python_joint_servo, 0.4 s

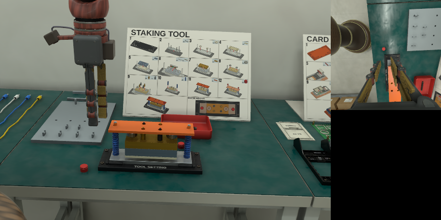R joints 3 6 38 100 0 34 74, 520 -26 948, 1 0 -100, 97 22 1, 32. Torso joints 258. Camera -103 -322 1246, 90 20 -39, 23 -97 4
arm.servo_j([0.054, 0.112, 0.668, 1.748, -0.002, 0.600, 1.292])
arm.gripper.move(0.032)
torso.move(0.258)

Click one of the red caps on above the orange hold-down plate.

arm.servo_j([0.002, 0.198, 0.752, 1.740, 0.015, 0.439, 1.330])
